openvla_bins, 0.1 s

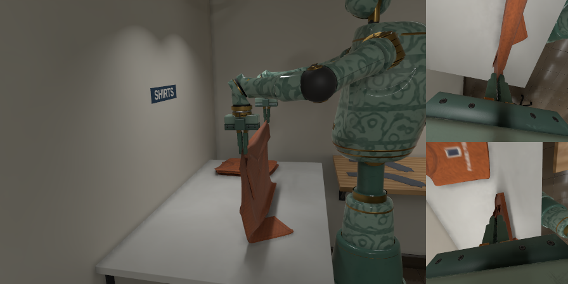R 278 -111 1732, 5 98 21, 96 1 -28, 4. L 102 28 1132, 5 98 21, 96 1 -28, 4. Base. Camera 623, -5 -98 -21

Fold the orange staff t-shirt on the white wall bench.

123 133 130 128 128 128 2 123 133 130 128 128 128 2 128 128 128
